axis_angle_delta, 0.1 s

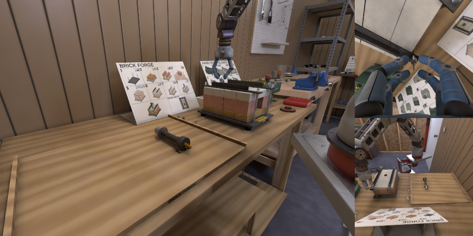R 561 -650 1013, 2 -17 -99, 100 3 1, 18, tips 18 -17 147, 18 17 147, -18 16 146, -18 -16 146. Base. Camera 501 288 1096, 30 -89 -34, -95 -32 -1

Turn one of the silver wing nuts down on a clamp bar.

position: 0.1 0.0 0.3; rotation: 0.99 0.13 0.07 8.0; gripper: 1.8; index: 0.0 0.0 0.0; middle: 0.0 0.0 0.0; ring: 0.0 0.0 0.0
